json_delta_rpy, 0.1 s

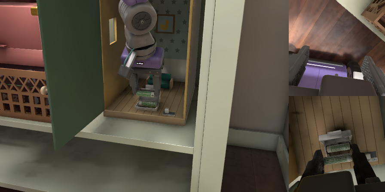R 384 -602 76, 38 -18 -91, -42 -91 0, 49. L 426 -53 231, 0 0 -100, 0 -100 0, 94. Camera -324 -456 338, 91 -18 -36, -19 -98 1

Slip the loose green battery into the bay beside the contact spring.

{"right": {"position": {"x": 0.4, "y": -0.6, "z": -2.6}, "grip": 0.42}}
